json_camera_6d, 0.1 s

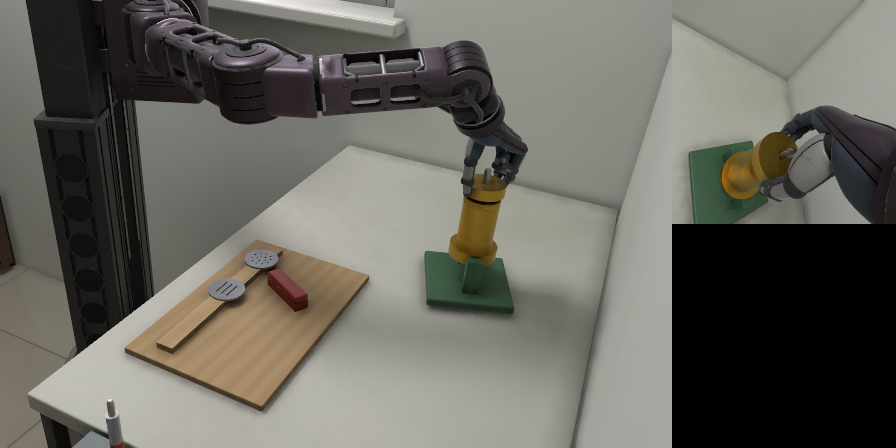R 215 -58 917, -6 87 49, 82 -24 52, 54, tips 12 7 104, 20 73 105, 5 73 105, -8 36 48, -18 35 43. Base. Camera 569, 6 -87 -49
{"arm": {"position": [0.215, -0.058, 0.917], "rotation": [-0.572, -0.435, 0.695, 0.818, -0.239, 0.523], "gripper": 0.054, "thumb": [0.012, 0.007, 0.104], "index": [0.020, 0.073, 0.105], "middle": [0.005, 0.073, 0.105], "ring": [-0.008, 0.036, 0.048], "little": [-0.018, 0.035, 0.043]}, "base": [0.000, 0.000, 0.000]}

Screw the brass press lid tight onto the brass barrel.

{"arm": {"position": [0.215, -0.051, 0.921], "rotation": [-0.571, -0.435, 0.696, 0.818, -0.240, 0.522], "gripper": 0.039, "thumb": [0.013, 0.021, 0.103], "index": [0.019, 0.065, 0.105], "middle": [0.005, 0.067, 0.104], "ring": [-0.008, 0.035, 0.048], "little": [-0.018, 0.035, 0.043]}, "base": [0.000, 0.000, 0.000]}
